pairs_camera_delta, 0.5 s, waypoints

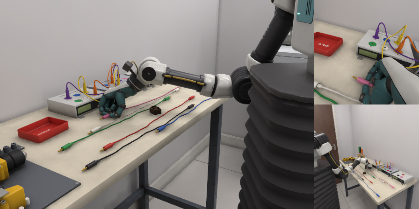R -167 47 1055, -25 96 -9, -85 -17 49, 2, tips 18 34 106, 18 58 108, 7 44 74, -10 40 66, -22 39 59. Base. Camera 390, -1 -94 -33

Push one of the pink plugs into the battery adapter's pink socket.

position x=+0 y=+0 z=+0 rotation rx=-0.3 ry=+0.2 rz=-0.4 grip=-2 thumb thumb_x=+0 thumb_y=+2 thumb_z=-1 index index_x=+1 index_y=-3 index_z=-1 middle middle_x=+0 middle_y=+0 middle_z=-6 ring ring_x=+0 ring_y=+0 ring_z=-5 little little_x=+2 little_y=+0 little_z=-4 | base forward=+0 left=+0 turn_left=+0.0
